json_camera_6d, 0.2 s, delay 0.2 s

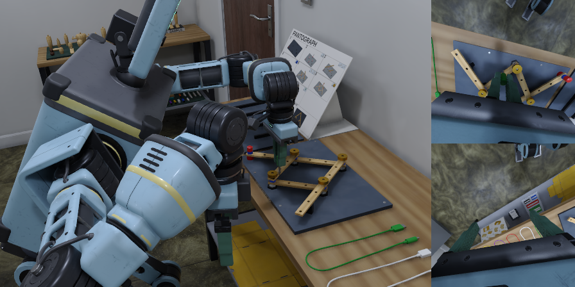R 19 156 784, 8 88 47, 3 -48 88, 110. L 170 43 1205, 7 87 49, -31 -45 84, 12. Base. Camera 744, -8 -87 -48
{"right": {"position": [0.019, 0.156, 0.784], "rotation": [-0.996, 0.057, 0.062, 0.027, -0.476, 0.879], "gripper": 0.110}, "left": {"position": [0.170, 0.043, 1.205], "rotation": [-0.950, 0.205, -0.237, -0.306, -0.446, 0.841], "gripper": 0.012}, "base": [0.000, 0.000, 0.000]}

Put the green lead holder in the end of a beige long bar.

{"right": {"position": [0.019, 0.156, 0.784], "rotation": [-0.996, 0.057, 0.062, 0.027, -0.477, 0.879], "gripper": 0.110}, "left": {"position": [0.202, 0.085, 1.124], "rotation": [-0.950, 0.208, -0.234, -0.304, -0.441, 0.844], "gripper": 0.000}, "base": [0.000, 0.000, 0.000]}
